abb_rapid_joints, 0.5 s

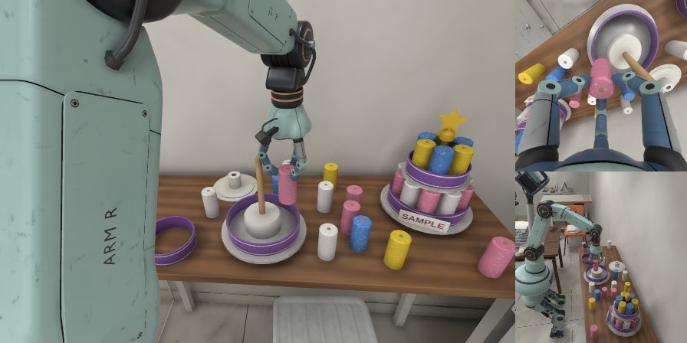R joints 20 11 97 4 64 -54, 429 -156 226, 0 0 -100, 84 54 0, 36, tips 0 -25 146, 23 13 146, -22 13 146. Torso joints 251. Base. Camera -82 -164 559, 83 12 -55, 10 -99 -7
MoveAbsJ [20.4,10.8,96.7,3.5,64.2,-54.1], vmax, fine, tool0;
g_MoveTo 35.6;
Set_thumb [0.0,-25.3,146.2];
Set_index [22.9,13.2,146.1];
Set_middle [-22.1,12.9,146.3];
Set_torso [251.1];
Set_base [0.0,0.0,0.0];

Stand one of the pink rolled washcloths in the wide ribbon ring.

MoveAbsJ [20.8,13.0,100.8,4.4,58.1,-55.2], vmax, fine, tool0;
g_MoveTo 21.0;
Set_thumb [0.0,-9.6,139.8];
Set_index [2.8,2.4,136.6];
Set_middle [-2.7,1.4,136.1];
Set_base [-0.1,0.0,0.0];
